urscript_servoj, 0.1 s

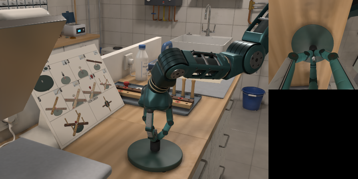R joints -78 38 62 -37 -94 -100, 240 486 73, -6 1 -100, -99 10 6, 6, tips 0 -10 151, 10 6 152, -11 6 152. Torso joints 773. Base. Camera -286 1013 481, 72 -61 -33, -64 -77 1
servoj([-1.3648, 0.6576, 1.0795, -0.6379, -1.6359, -1.7483])
rq_move(245)
set_thumb([0.000, -0.010, 0.151])
set_index([0.010, 0.006, 0.152])
set_middle([-0.011, 0.006, 0.152])
set_torso([0.773])
set_base([0.000, 0.000, 0.0000])

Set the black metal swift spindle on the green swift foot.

servoj([-1.3670, 0.6926, 1.0094, -0.6476, -1.7126, -1.5865])
rq_move(255)
set_thumb([0.000, 0.001, 0.146])
set_index([-0.005, -0.003, 0.143])
set_middle([0.004, -0.002, 0.143])
set_base([0.000, 0.000, 0.0003])
